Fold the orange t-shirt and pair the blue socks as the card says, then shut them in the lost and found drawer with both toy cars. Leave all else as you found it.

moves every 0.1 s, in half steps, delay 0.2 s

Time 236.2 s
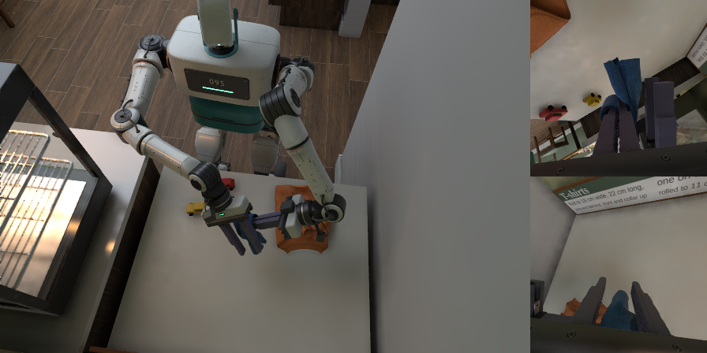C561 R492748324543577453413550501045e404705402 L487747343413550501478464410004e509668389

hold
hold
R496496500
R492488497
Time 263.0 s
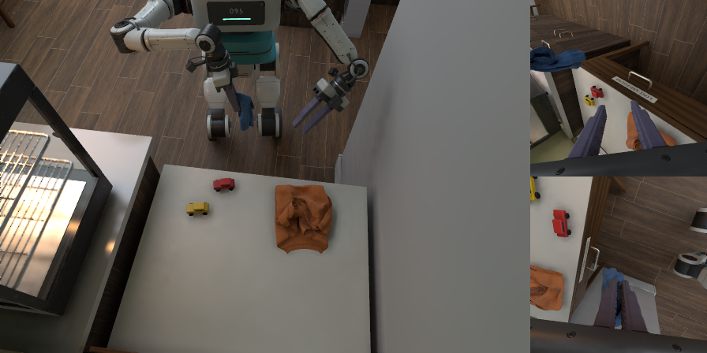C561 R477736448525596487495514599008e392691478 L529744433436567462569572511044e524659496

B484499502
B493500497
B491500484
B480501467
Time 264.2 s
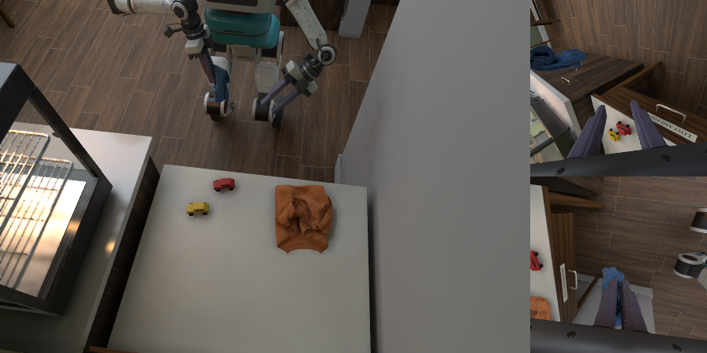C561 R455736478523596483514514598008e377692525 L503744453430567475570572497044e510659519

hold
hold
hold
hold
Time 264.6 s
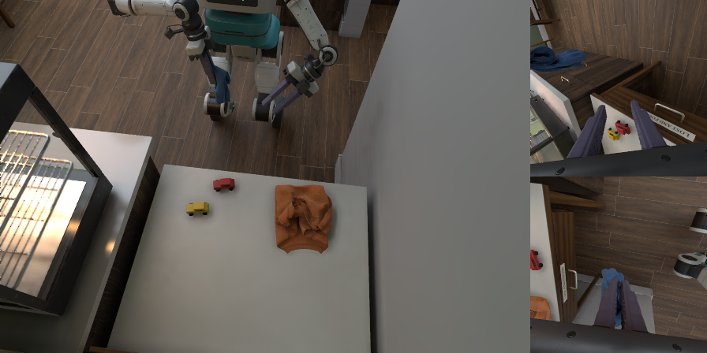C561 R455736477523596483513514598008e377691524 L504744452430567475569572498044e510659518

hold
hold
hold
hold
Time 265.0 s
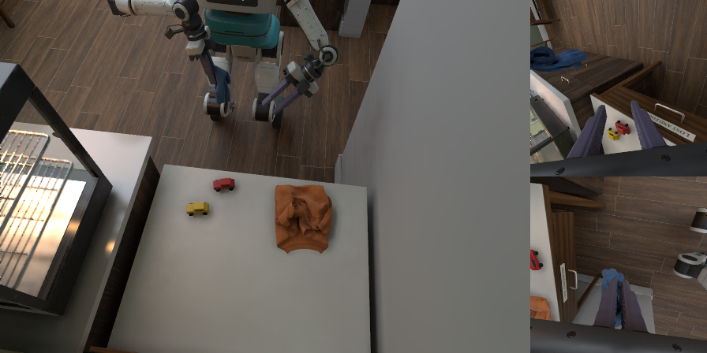C561 R455736477523596483513514598008e377691524 L504744452430567475569572498044e510659518

hold
hold
hold
hold
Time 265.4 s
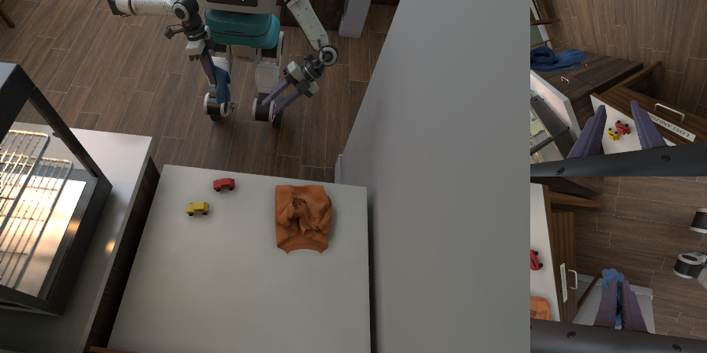C561 R455736477523596483513514598008e377691524 L504744452430567475569572498044e510659518

hold
hold
hold
hold
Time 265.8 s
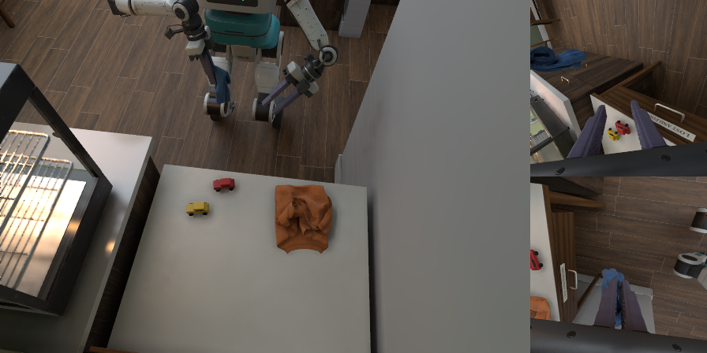C561 R455736477523596483513514598008e377691524 L504744452430567475569572498044e510659518

hold
L504504498504496504500
L506508494506490506500
L511514491509484511500e505516486
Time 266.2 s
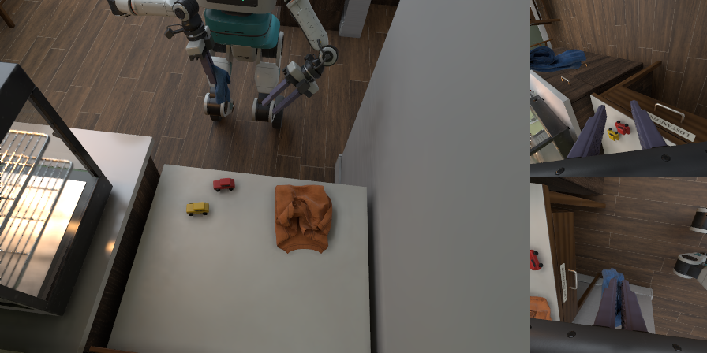C561 R455736477523596483513514598008e377691524 L504744452430567475569572498044e510659518

L511518491511482515497e501526480
L513522489513480515500e507526478
L513524489513480515500e507526480
L513524489511480515500e501532478
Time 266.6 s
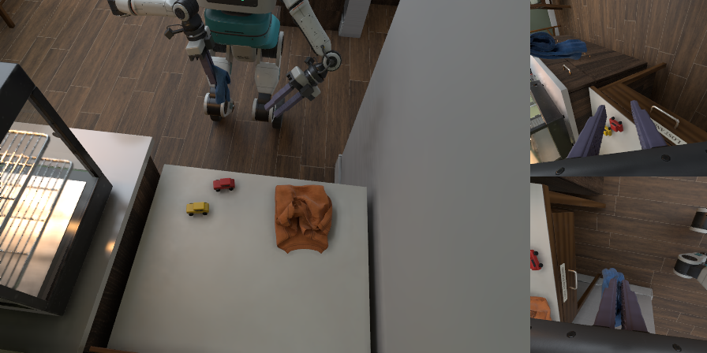C561 R455736477523596483513514598008e377691524 L506748450427562471561578514044e512663514

L513528489511478515500e497534480
L511530489513478515500e505530480
L511532489513480515496e507534480
L511532487513480515500e501540480
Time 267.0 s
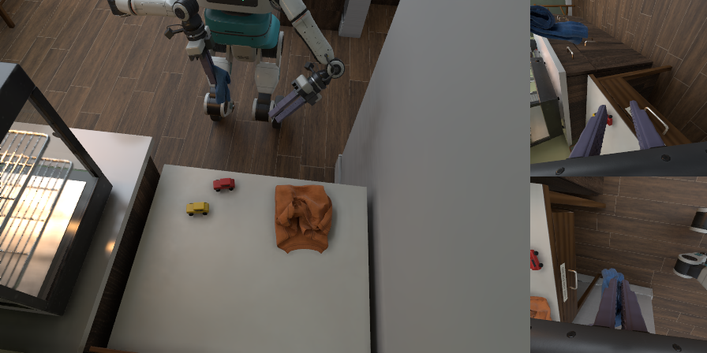C561 R455736477523596483513514598008e377691524 L509753448426557465549582528041e512669510

L511534487513480515500e499542482
L511536487511480513500e505538482
L511538487511480515497e505536484
L509538487513480515500e499540486
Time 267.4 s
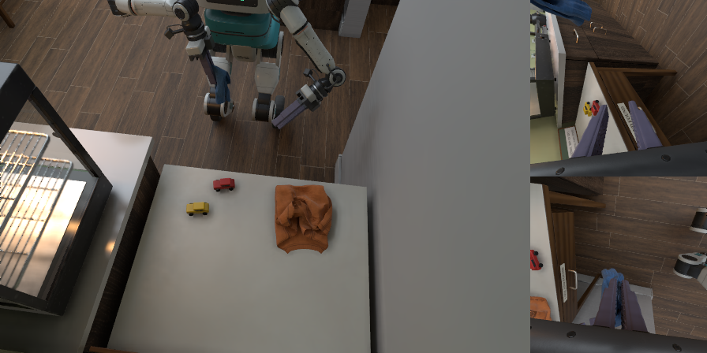C561 R455736477523596483513514598008e377692524 L511761445425552459533583545037e514679505

L509540487513480515500e497542488
L507540484511480515500e505538488
L509542485511480513497e503538490
L507544482507484510500e497544492
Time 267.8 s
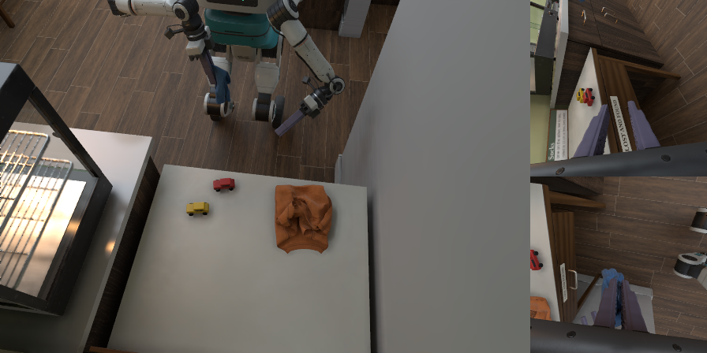C561 R455736477523596483513514598008e377692524 L513769442426548453518582555034e514686503

L505544480504488506500e495554492
L500548472500492502500e494556494
L492550461494496500500e494562496
L487554453494498500500e500562496
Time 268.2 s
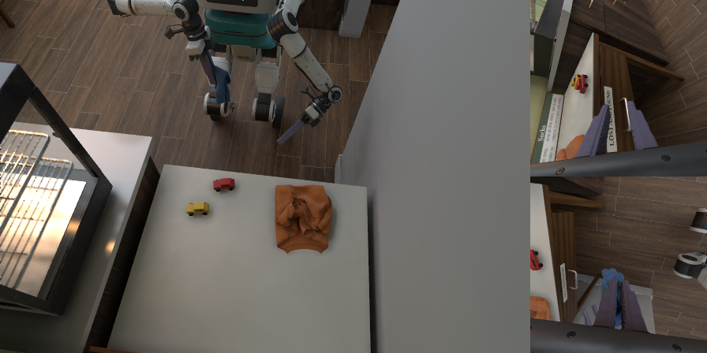C561 R455736477523596483513514598008e377691524 L514779438428545447506580560031e514696501

L483558447494498500497
L480562441494496498500
L480558439494496498500e516566503
L483548451494498498500e512564507
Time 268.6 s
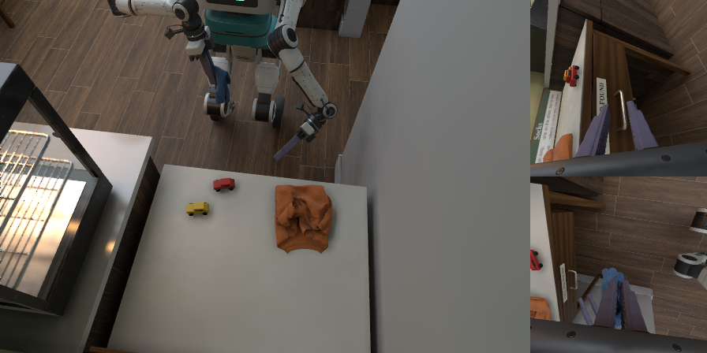C561 R455736477523596483513514598008e377692524 L510793425429543444505582557028e516713500

L490534467e510546507
L495516482498498500500
hold
L500500500
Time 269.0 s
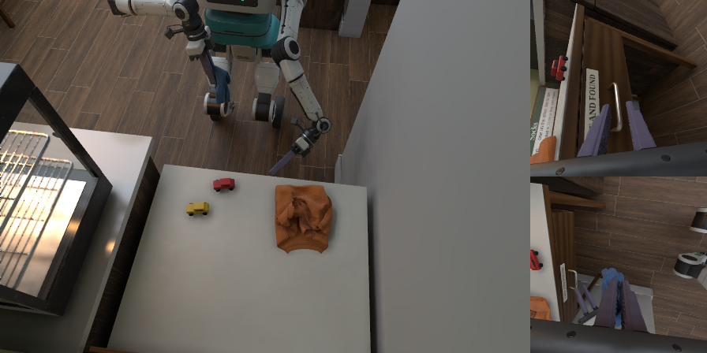C561 R455736477523596483513514598008e377692524 L507800418429542443505584555028e519724501

hold
hold
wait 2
L494504496
L489508489500500500497
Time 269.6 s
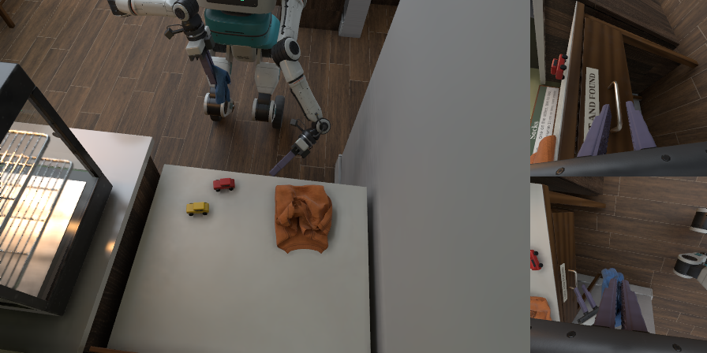C561 R455736477523596483513514598008e377692524 L507800418430542442505584554028e519723501

L483510485
L479512481500498498500
L477514479
L477514481
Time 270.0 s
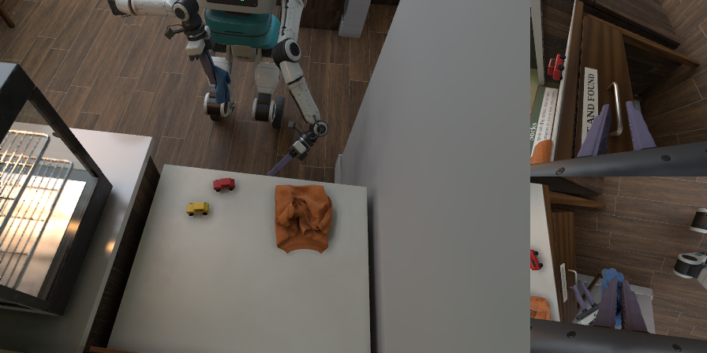C561 R455736477523596483513514598008e377692524 L505802415430542442505584554028e519725501

L485510485
L489506489
hold
hold
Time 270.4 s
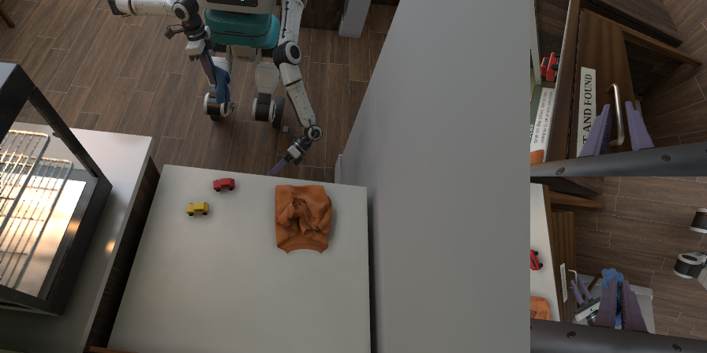C561 R455736477523596483513514598008e377692524 L500804411430542442505584554025e520729502

hold
hold
L500500500500500500475
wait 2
L500500500
hold
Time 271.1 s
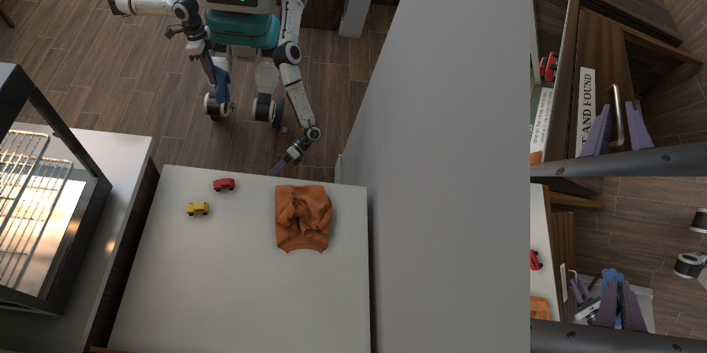C561 R455736477523596483513514598008e377692524 L500805411430542442505584554025e520729502

hold
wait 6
L500500502
L500500506
L501500512
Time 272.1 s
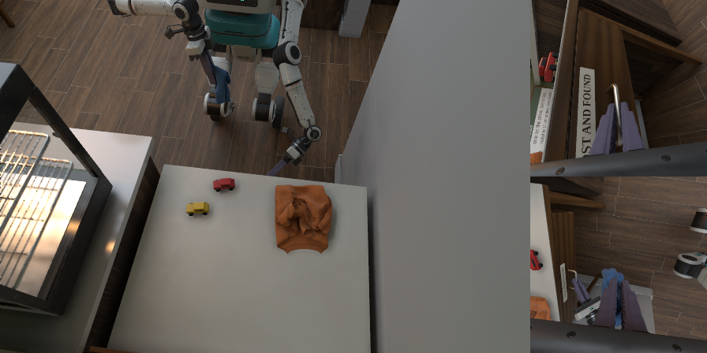C561 R455736477523596483513514598008e377692524 L500805411431543442506584554009e520729502

L501500518
L502500528
L504500540
L505500546
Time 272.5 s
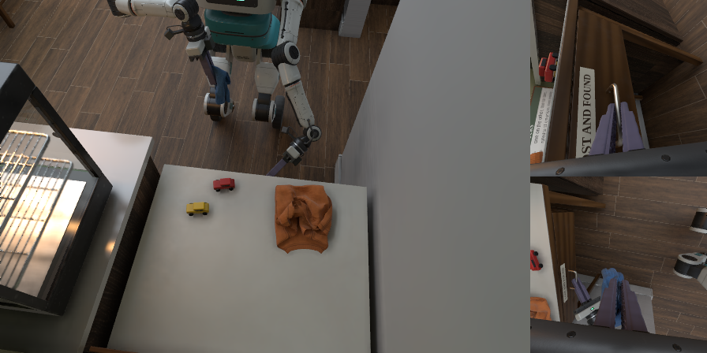C561 R455737476523596483513514598008e377692524 L500805412431542441506584554009e518728502

L505500552
L505500556
L506500561
L506500566
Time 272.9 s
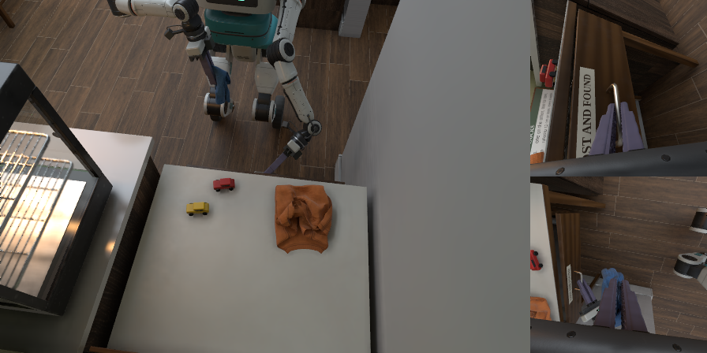C561 R455737476523596483513514598008e377692524 L501805419431542441506584553009e514725502

L506500570
L506500572
L506500572
L506500572
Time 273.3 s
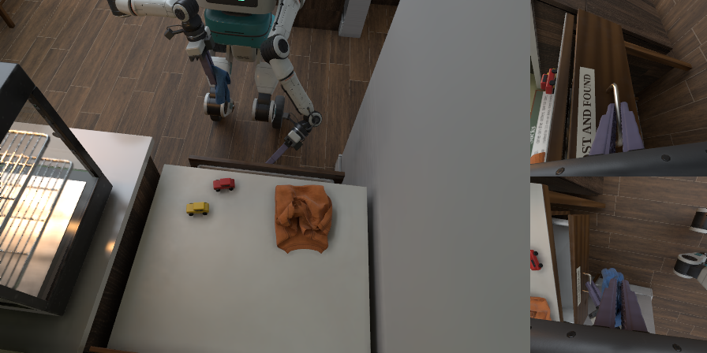C561 R455737476523596484513514598008e377692524 L502805432432542440506584553009e508721503

L506500568
L504500562
L503500554
L501500542
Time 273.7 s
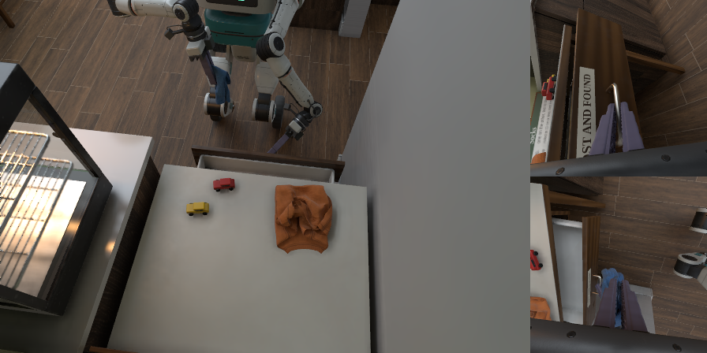C561 R455737476523596483513514598008e377692524 L504805442432543440506584553009e505720504

L500500528
hold
hold
L499500520
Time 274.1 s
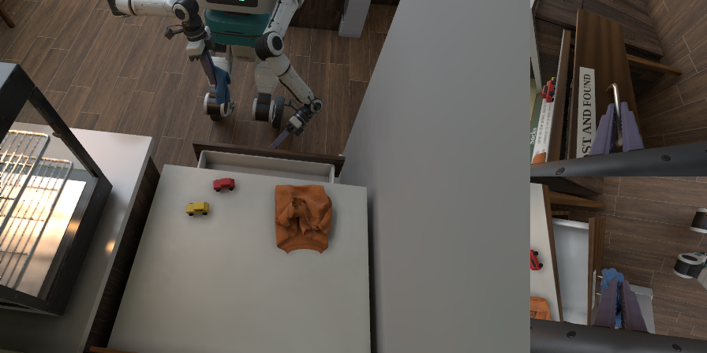C561 R455737476523596483513514598008e377692524 L504805446432543440506584553009e504720504

L501500524
L500500528
L500500530
L500500530
L500500530
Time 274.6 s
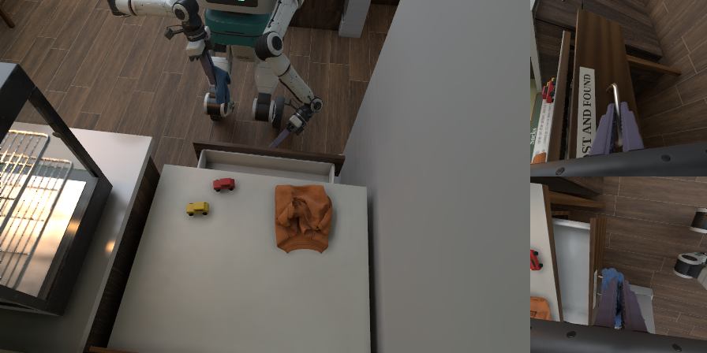C561 R455737476523596483513514598008e377692524 L504805448432543440506584553009e503720504

L500500530
L500500530502502504500
L500500530
L500500530502502502500
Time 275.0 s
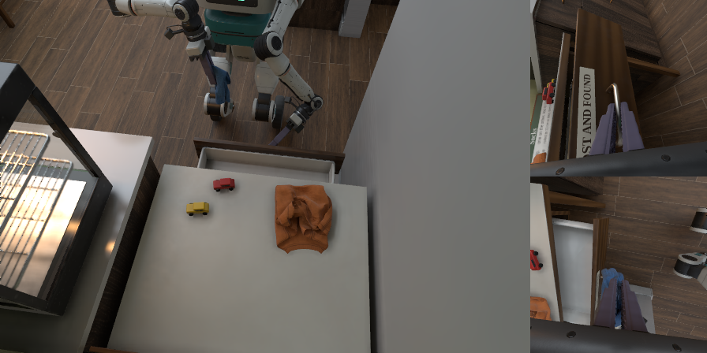C561 R455737476523596483513514598008e377692524 L505805450432543440506584553009e503720504

L500500528
L500500528500500502500
L500500528
L500500530
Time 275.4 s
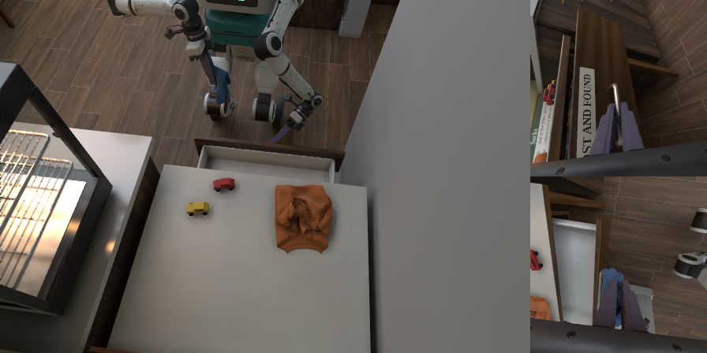C561 R455737476523596483513514598008e377692524 L505805452432542440506585553009e503720505

L500500530
L500500530
L500500530
L500500530
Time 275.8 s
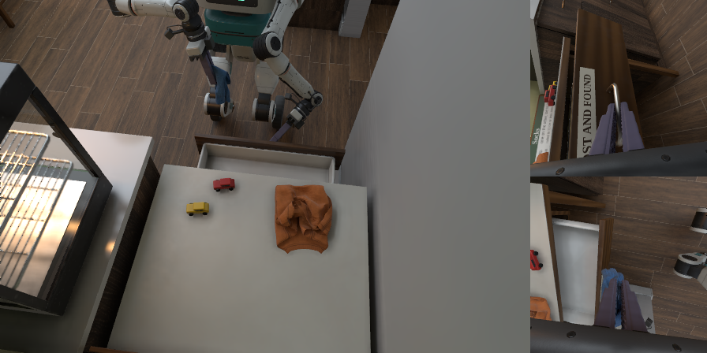C561 R455737476523596483513514598008e377692524 L505805455432542439506585552009e502720505

L500500528
L500500528
L500500530
L500500530
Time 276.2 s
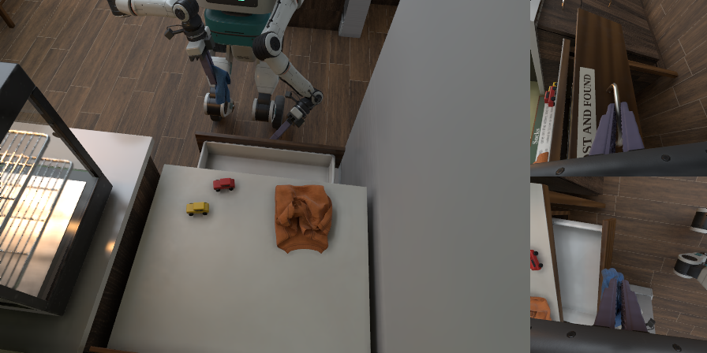C561 R455737476523596483513514598008e377692524 L506805458432542439506585552009e502720505

L500500528
L500500528
L500500530
L500500530502500502500
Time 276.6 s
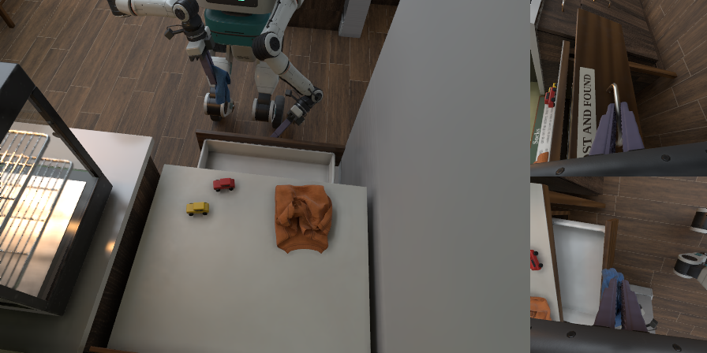C561 R455737476523596483513514598008e377692524 L506805460432542439506585552009e502721505

L500500530
L500500528
L500500530
L500500530
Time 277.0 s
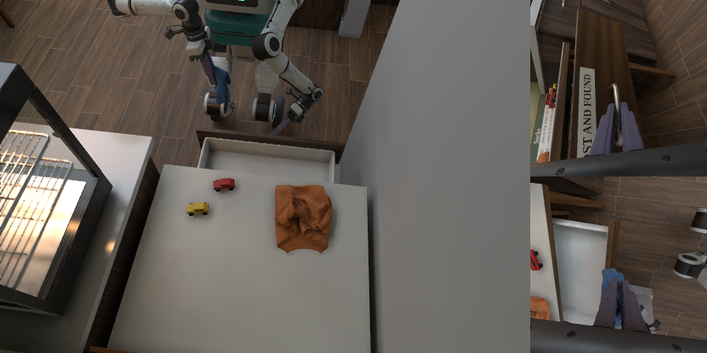C561 R455737476523596483513514598008e377692524 L506805462433541439506586551009e501721505

L500500530
L500500528
L500500530
L500500530
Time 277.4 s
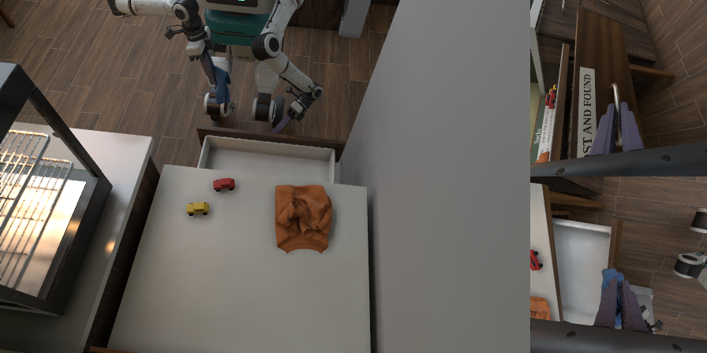C561 R455737476523596483513514598008e377692524 L506805465433541439506586551009e501722506

L500500530
L500500530
L500500530
L500500530
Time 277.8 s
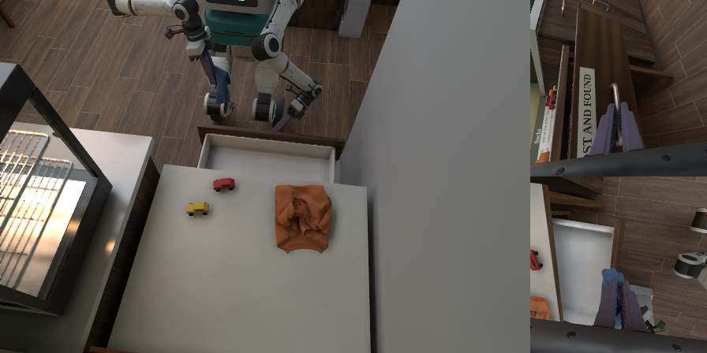C561 R455737476523596483513514598008e377692524 L507805467433541439506586551009e501722506

L500500530
L500500530
L500500530502502502500
L500500530
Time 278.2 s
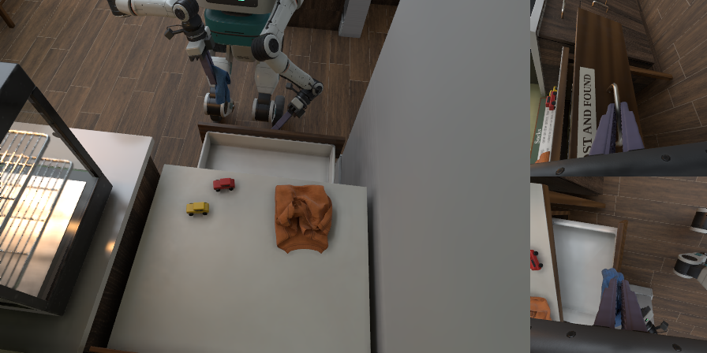C561 R455737476523596483513514598008e377692524 L507805470433541439506586551009e501722506

L500500530
L498500530
L498500530
L498500530
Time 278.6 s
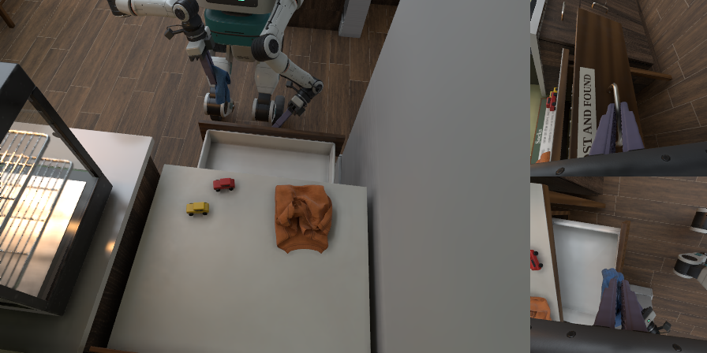C561 R455737476523596483513514598008e377692524 L507805472433541438506586551009e501723506

L500500530
L500500530
L498500530
L498500530
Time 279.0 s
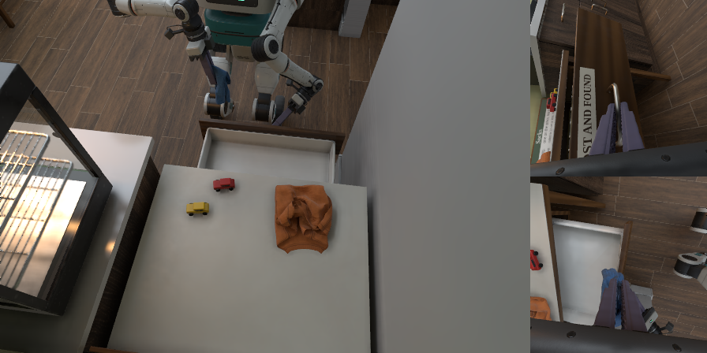C561 R455737476523596483513514598008e377692524 L508805475433541438506586551009e501724506

L498500530
L498500530
L498500530
L498500530
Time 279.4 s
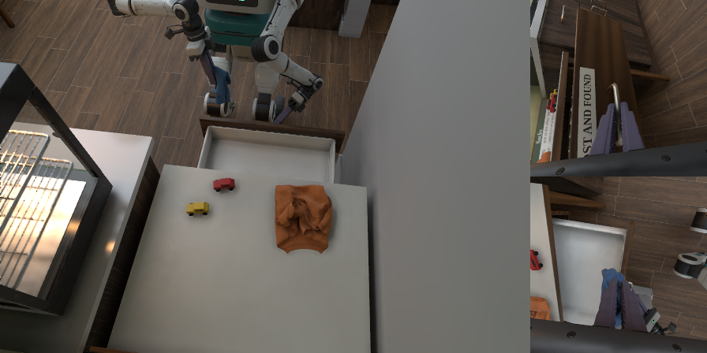C561 R455737476523596483513514598008e377692524 L508805477433541438506586551009e501725507

L498500530
L498500530
L498500530
L498500530
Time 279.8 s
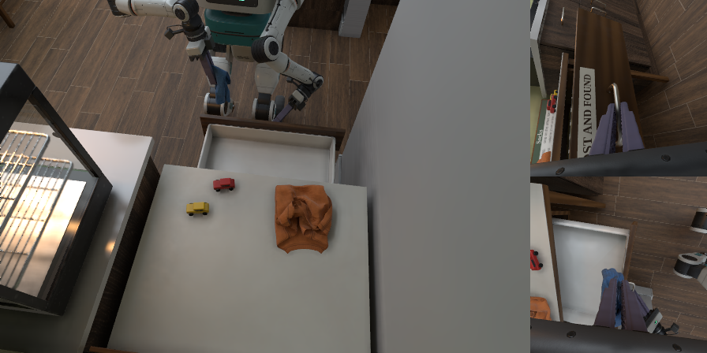C561 R455737476523596483513514598008e377692524 L508805479433541438506586551009e501725507

L498500530
L498500532
L498500532
L498500530
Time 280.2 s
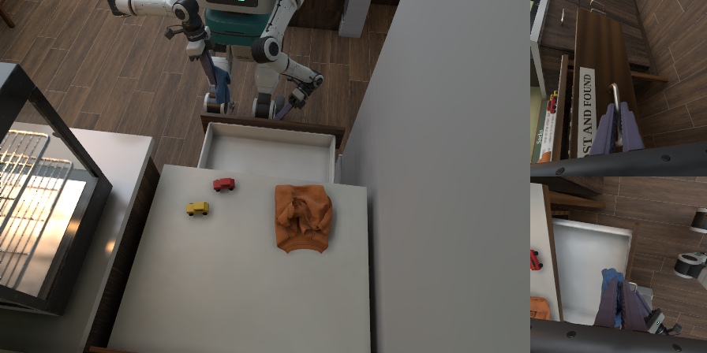C561 R455737476523596483513514598008e377692524 L509805482433541438506586551009e501726507

L498500530502500502500
L498500530
L498500530
L498500530
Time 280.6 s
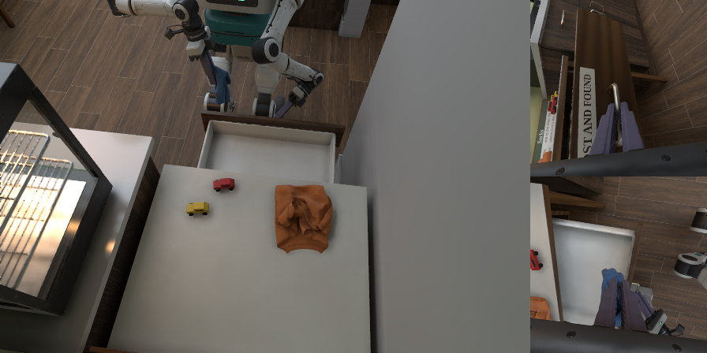C561 R455736476523596483513514598008e377692524 L509805485433541438506586550009e501728507

L498500530
L498500530
L498500530
L498500528
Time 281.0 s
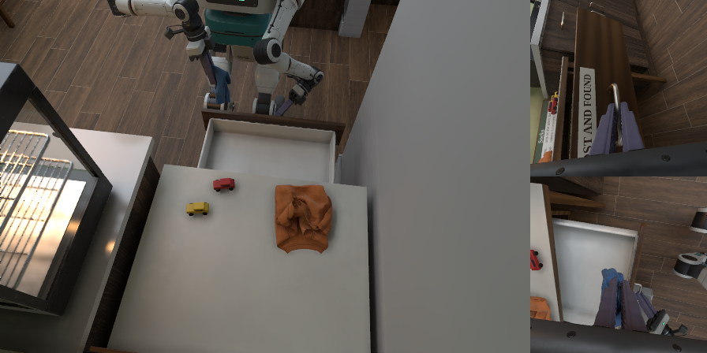C561 R455737476523596483513514598008e377692524 L509805487433541438506586550009e503727506

L498502526
hold
hold
hold
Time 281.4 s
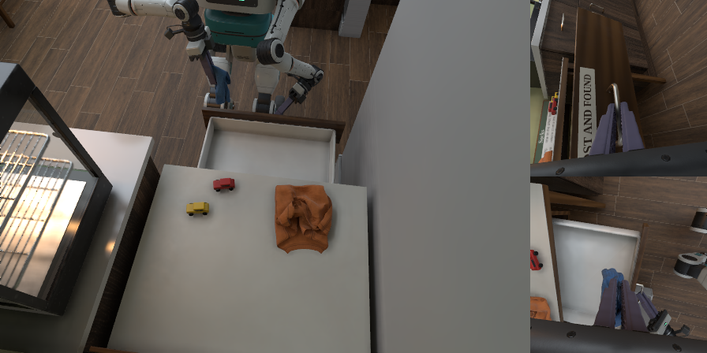C561 R455736477523596483513514598008e377692524 L509805489433541437506586550009e505727505

Le514498495
hold
hold
hold
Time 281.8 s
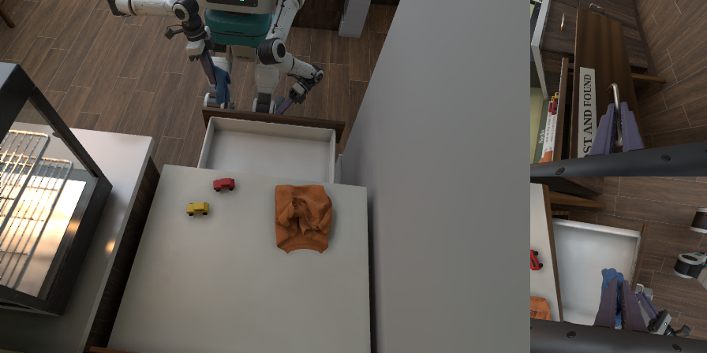C561 R455736477523596483513514598008e377691524 L509805489433541437506586550009e506726505

L500500500500500500500
hold
hold
hold
L500500502500500500519
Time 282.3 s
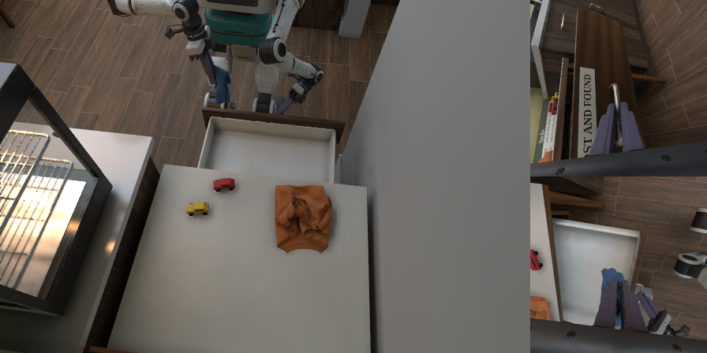C561 R455736477523596483513514598008e377691524 L509805489433541437506586550009e507725504

hold
hold
L500498500
hold
